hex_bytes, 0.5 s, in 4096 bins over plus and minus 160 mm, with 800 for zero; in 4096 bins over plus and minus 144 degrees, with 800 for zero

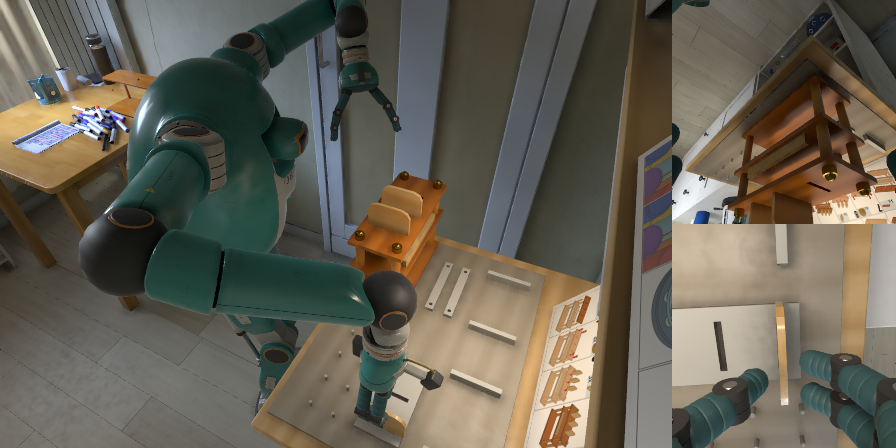R 39 655 326, -1 100 -5, -47 -5 -88, 20, tips 0 -19 146, 12 18 147, -12 18 147. L 43 503 900, 10 87 -49, 99 -3 15, 126, tips 0 75 145, 12 -74 146, -12 -74 147. Base. Camera 753, -3 66 75, 100 5 0

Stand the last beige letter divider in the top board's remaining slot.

7F07E9A17800800800D7D800800800800800800800800800800800800800800800000800800800800800800800800800800800800
